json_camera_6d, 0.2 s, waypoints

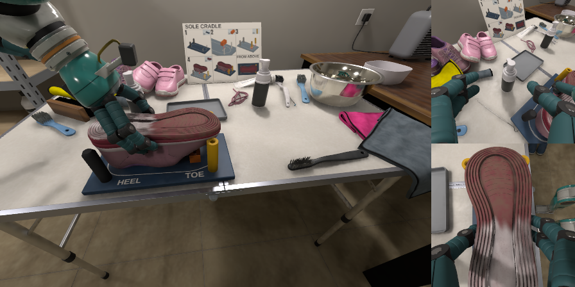R -129 -25 323, 47 62 63, 13 66 -74, 71, tips 0 -45 145, 12 45 147, -12 41 146. L -293 -166 329, 47 -5 88, 83 36 -42, 75, tips 0 47 145, 12 -45 146, -12 -45 146. Base. Head -6 41. Camera 294, 0 -75 -66
{"right": {"position": [-0.129, -0.025, 0.323], "rotation": [0.875, -0.424, -0.232, 0.125, 0.663, -0.738], "gripper": 0.071, "thumb": [0.000, -0.045, 0.145], "index": [0.012, 0.045, 0.147], "middle": [-0.012, 0.041, 0.146]}, "left": {"position": [-0.293, -0.166, 0.329], "rotation": [0.299, -0.930, -0.215, 0.829, 0.365, -0.425], "gripper": 0.075, "thumb": [0.000, 0.047, 0.145], "index": [0.012, -0.045, 0.146], "middle": [-0.012, -0.045, 0.146]}, "base": [0.000, 0.000, 0.000], "head": [-0.104, 0.721]}

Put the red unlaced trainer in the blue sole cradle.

{"right": {"position": [-0.129, -0.023, 0.325], "rotation": [0.876, -0.423, -0.233, 0.125, 0.663, -0.738], "gripper": 0.056, "thumb": [0.000, -0.019, 0.140], "index": [0.012, 0.023, 0.144], "middle": [-0.012, 0.021, 0.143]}, "left": {"position": [-0.293, -0.166, 0.329], "rotation": [0.299, -0.930, -0.215, 0.829, 0.365, -0.425], "gripper": 0.075, "thumb": [0.000, 0.047, 0.145], "index": [0.012, -0.046, 0.146], "middle": [-0.012, -0.046, 0.146]}, "base": [0.000, 0.000, 0.000], "head": [-0.104, 0.720]}
